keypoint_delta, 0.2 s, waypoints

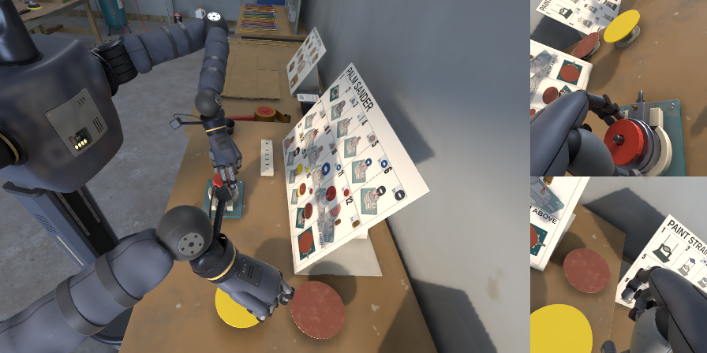R 17 503 193, 0 100 0, 98 0 -20, 38, tips 15 11 114, 15 84 115, 6 43 74, -10 40 66, -21 39 59. L -94 573 565, -1 100 1, -52 -1 86, 66, tips 15 -6 125, 24 -87 126, 6 -88 126, -10 -40 66, -21 -39 60. Base. Camera 656, 4 70 71, 100 -6 0

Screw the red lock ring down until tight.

R500500500495500500504500498t500500500i500500500m500500499r500500499l500500500 L499499498475501481530499518t500501500i500500500m500500500r500500500l499500500 B501500500
